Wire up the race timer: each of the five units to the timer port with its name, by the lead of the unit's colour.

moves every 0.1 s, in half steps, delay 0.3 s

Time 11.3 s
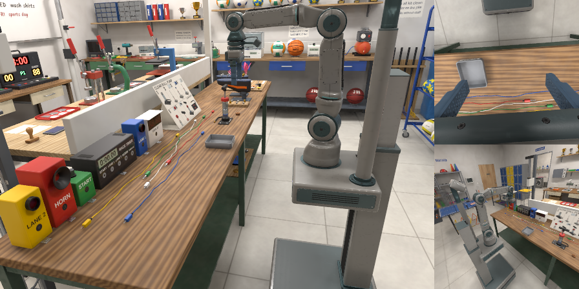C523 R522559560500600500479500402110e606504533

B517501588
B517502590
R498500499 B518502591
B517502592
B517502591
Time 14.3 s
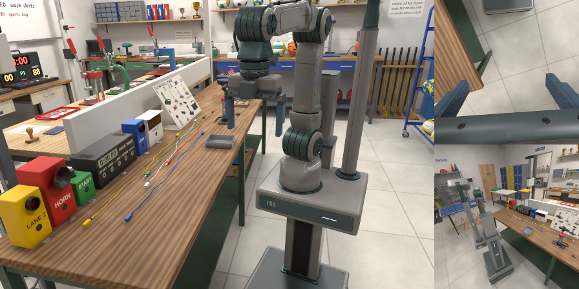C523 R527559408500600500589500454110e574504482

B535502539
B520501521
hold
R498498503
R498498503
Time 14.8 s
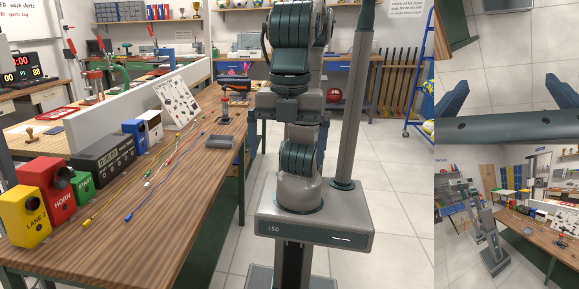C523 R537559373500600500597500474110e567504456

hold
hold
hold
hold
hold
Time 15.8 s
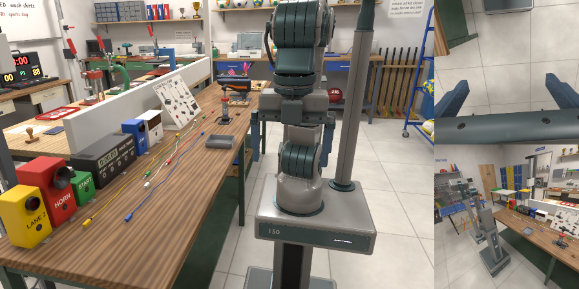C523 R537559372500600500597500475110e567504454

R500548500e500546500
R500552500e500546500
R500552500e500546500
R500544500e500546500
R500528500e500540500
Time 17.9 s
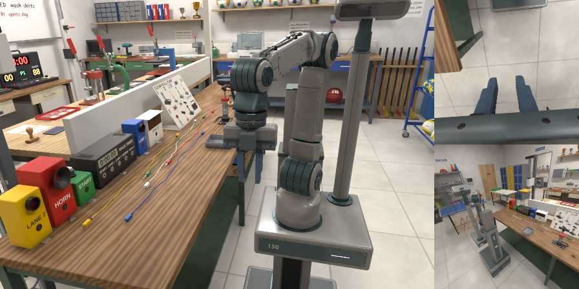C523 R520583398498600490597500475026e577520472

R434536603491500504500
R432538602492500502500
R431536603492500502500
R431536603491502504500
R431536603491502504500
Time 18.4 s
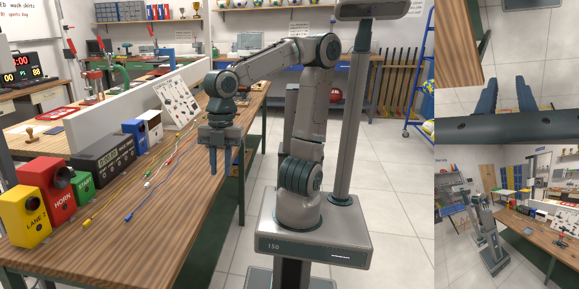C523 R503592424496598482597499476026e580522478

R434536603493500505500
R432536602494500503500
R432536602492500502500
R431536603492500502500
R429534602493500505500e351516381
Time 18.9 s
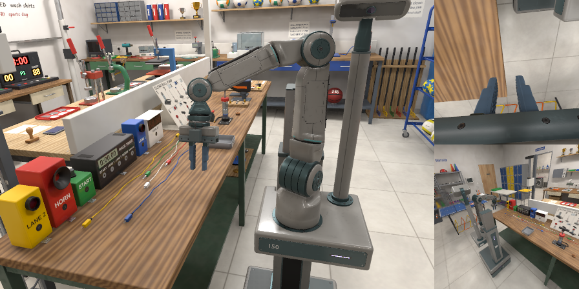C523 R486601450494596474597499475026e573520474

R429534602493500505500
R430536605491500504500
R433536604491500504500
R434536603491500504500
R434536603491500504500
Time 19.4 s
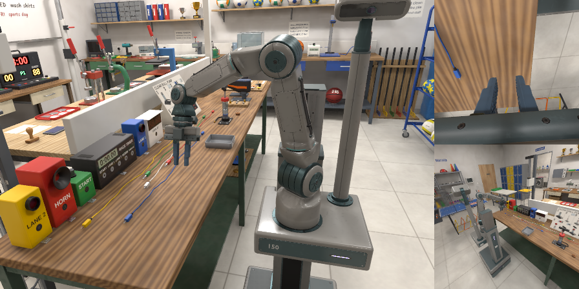C523 R469610475492594466597500475026e542522451

R431538603492500502500
R431538603492500502500e402582577
R434536603491500504500e415586587
R432536602491500504500
R432534602491500504500
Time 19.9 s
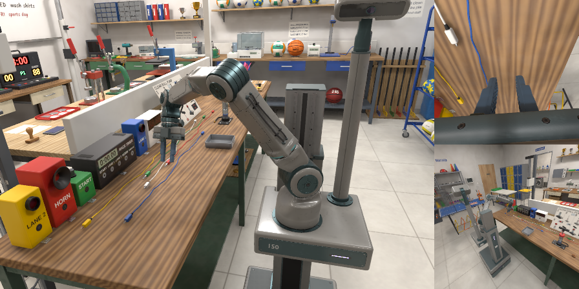C523 R453618498490591459597500475026e509539460

R433534600492500502500
R438532591492502502500
R446528577494502503500
R462518554494502503500
R475510532
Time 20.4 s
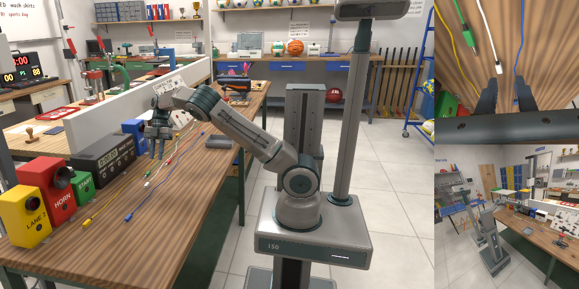C523 R435628527488586451597499476026e492562485

R486504513
R494500503
hold
hold
hold
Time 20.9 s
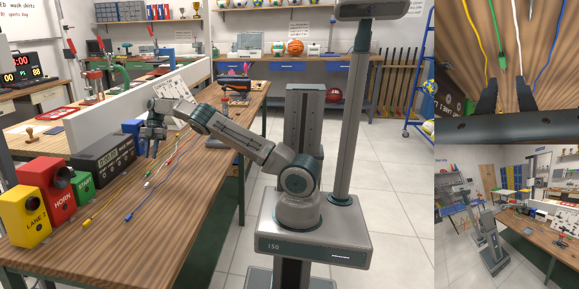C523 R427633539487584447597500475026e491579503

R498506496
R496516491
R491530483
R488540477
R486546476
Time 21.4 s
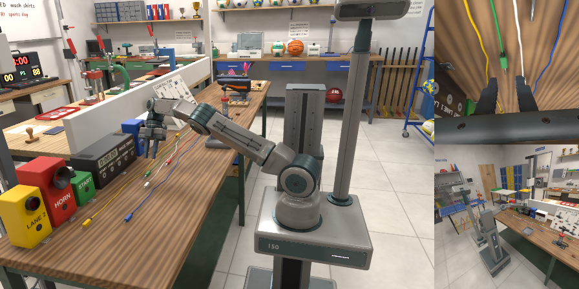C523 R426633539486584447597500475026e491579503

R490546478e484512477
R493538484502498501500
R495532488
R500522493
R500516496
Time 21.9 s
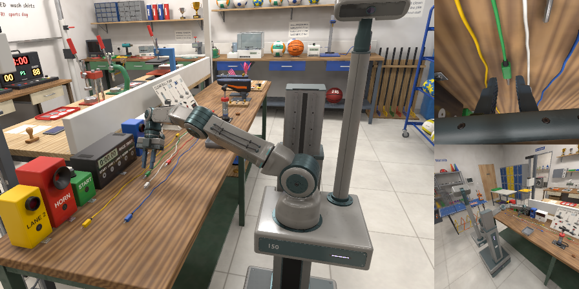C523 R423644534487584447597500475026e488581499

R499506497
hold
hold
R500498500500500500475
hold
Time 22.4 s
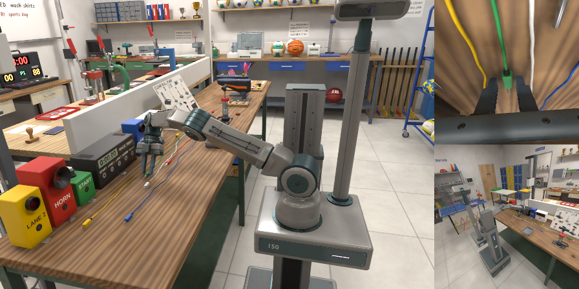C523 R423648532487584447597500476026e486582497

hold
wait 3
R500484500500502500500
R499468495500504500500
R490450473500514500500
R481446450500528500500
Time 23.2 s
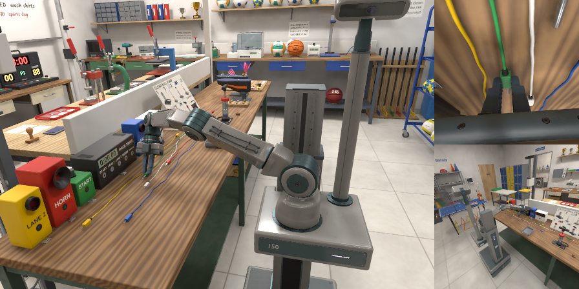C523 R423648532487584447597500476013e486582497

R473446431500538500500
R471454426500544500500
R470466425500548500500e512434403
R470476427500552500500e515442402
R472488428500554500500e518450404
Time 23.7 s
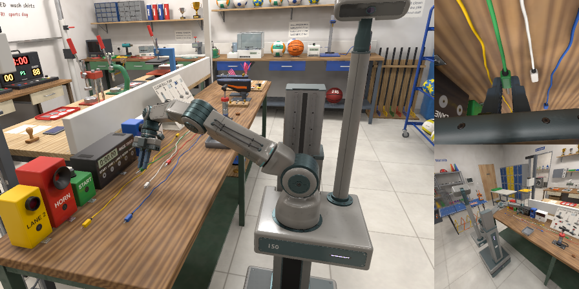C523 R420637524478584450592500460013e488570487

R472496433500554500500e523456409
R474502434502554501500e523464409
R474502434501556503500
R475502435501556503500
R475500435499556502500
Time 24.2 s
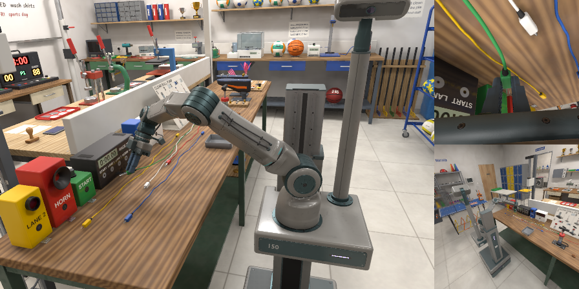C523 R412633506459584464565499424013e492556464

R474502434500554500500
R474502434502556501500
R473502438502554501500e514518404
R474506446501552503500
R466512467499544502500
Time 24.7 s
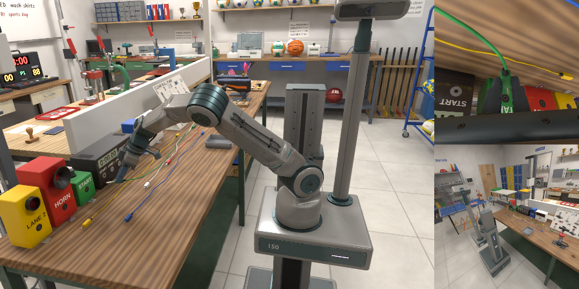C523 R406633490447584487523500403013e498551443

R460516486499536502500
R461516503500526500500
R472512505500518500500
R486506504
hold
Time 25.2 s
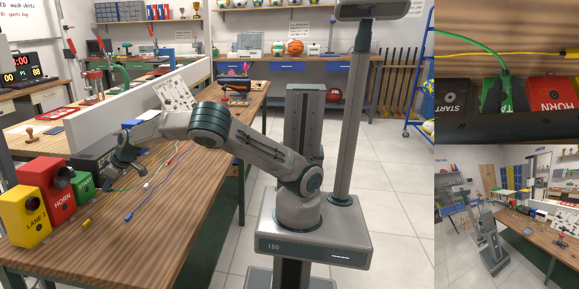C523 R399635479445583508485500401013e497558424

hold
R500500500
hold
R498500503
R494500506
R488502509
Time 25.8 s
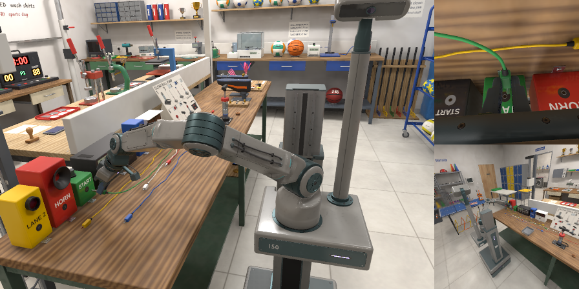C523 R394638480447583514475500403013e495563423

R479504513
R475504515
R476504514
R478502510
R478500506
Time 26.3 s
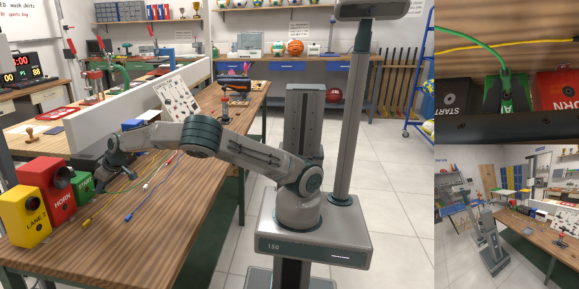C523 R391638482447584514475500403013e493565425

R478500506
R478500506
R478500506
R475500507e486522508
R475500507501500503500
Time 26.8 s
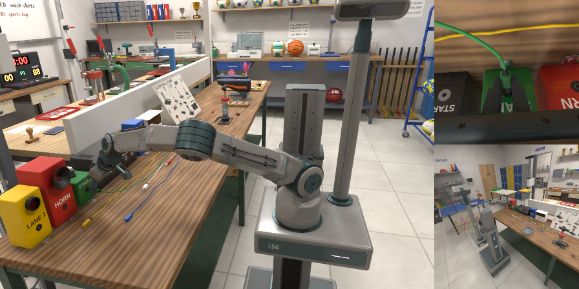C523 R386639484447584514475500403013e489569428

R471500506501500505500
R470500508
R474500506502500508500
R476502505
hold
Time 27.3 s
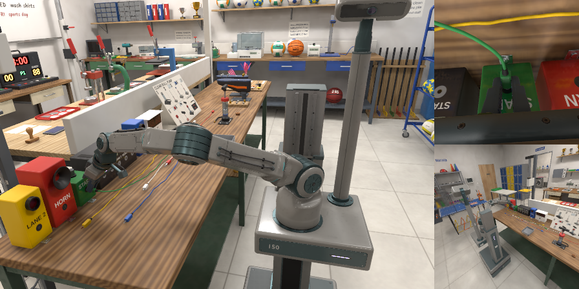C523 R382639485448585514475500403013e486573431

hold
hold
R487502502
R495502501502500508512
R496502500
R496502500501500505500
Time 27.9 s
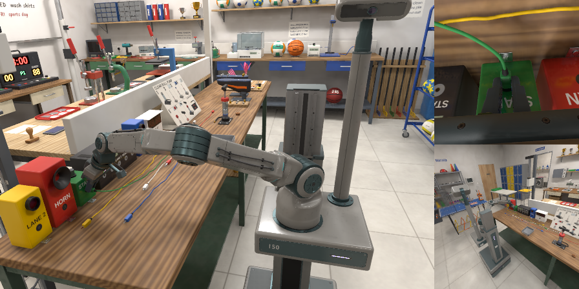C523 R381638485448584514474500403013e485574432

hold
R500498500
hold
hold
hold
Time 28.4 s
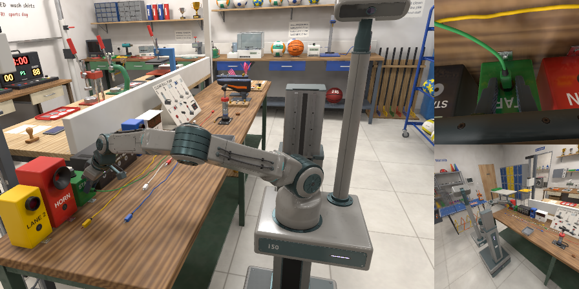C523 R381639486446583515474500403025e485573431

R508490498
R516478496
R528462491500498500500
R536454486500494500500
R533462480500480500500
R523476472498464499500e522456513
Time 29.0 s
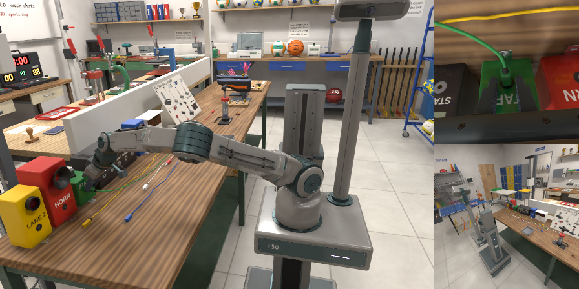C523 R383636485446583514474500403025e487571430

R514492469499450497500
R509500464499444497500
R509504461501440498500
R509504461501440498500
R510502462501440498500
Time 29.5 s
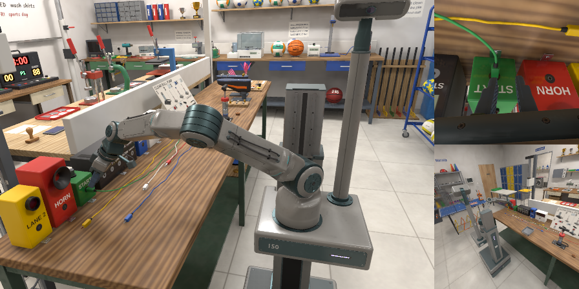C523 R389629478444583499501500400025e493560431

R510502462499440497500e491504536
R512502463499440497500e485510533
R513506461499440497500e483516529
R513504461500440500500
R512506463500442500500
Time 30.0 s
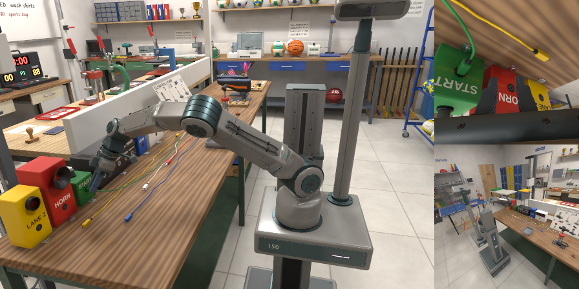C523 R391630469452583472551500414025e493557441

R503516463501446498500
R497528461501452498500
R493532464498464499500
R494526474498476499500
R496516486500486500500
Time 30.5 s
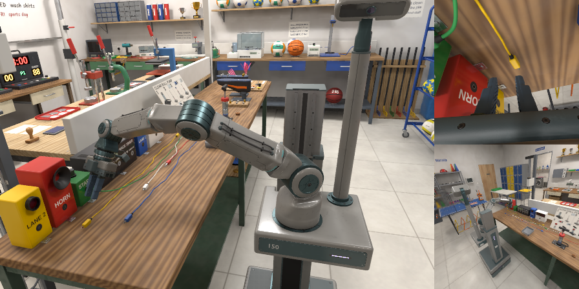C523 R393632460472584454586500448025e488562448

hold
hold
hold
hold
R497508494500502500504
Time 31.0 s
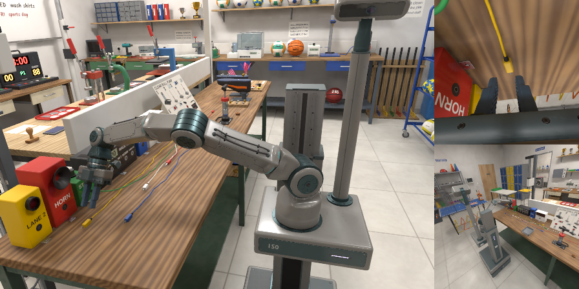C523 R392637455480584450593500463025e483569451

R496518486
R494532478
R493540475
R494540478
R496534484
R496524491
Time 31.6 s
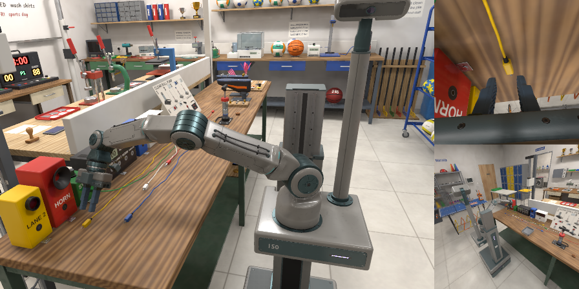C523 R392639453479584450592500462029e483570450

R498516496
R499508497
hold
hold
R502500501500500500471
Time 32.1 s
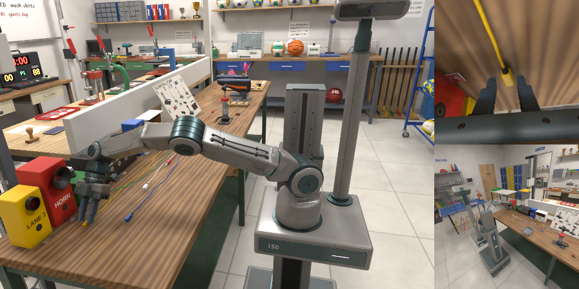C523 R390648449479584450592500462029e481574448

hold
hold
hold
hold
hold
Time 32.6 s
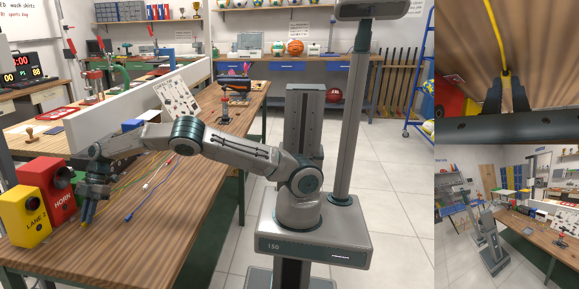C523 R391648449479584450592500462013e481573448

R498484499500502500500e501498494
R498466496500504500500e509488489
R499446481500518500500
R498440467500534500500
R497440454499546502500
R492454454499552502500
R488472461500556500500
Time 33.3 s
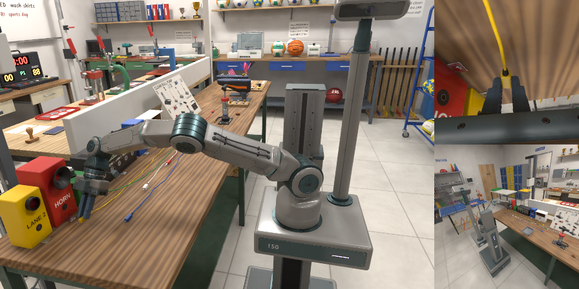C523 R390641447475584451589500454013e483571446

R485488466502556501500
R483498469501556503500e527498433
R484502472501556503500
R484504472499556502500
R484502472499556502500
